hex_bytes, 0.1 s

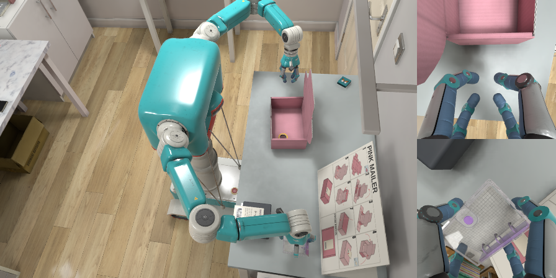R 161 1268 336, 7 100 4, 99 -6 -16, 82, tips 0 -51 123, 52 0 123, 0 44 123, -53 0 123. L 221 1240 1068, -3 96 -26, -77 -19 -61, 34, tips 0 24 123, 23 0 123, 0 -24 123, -24 0 123. Base. Camera 2160, -11 85 52, 99 12 0

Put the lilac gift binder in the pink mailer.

8E57EE7BB800800800779800800800800800800800800800800800800800800800800800800BA8800800800800800800800800800800800800800800800
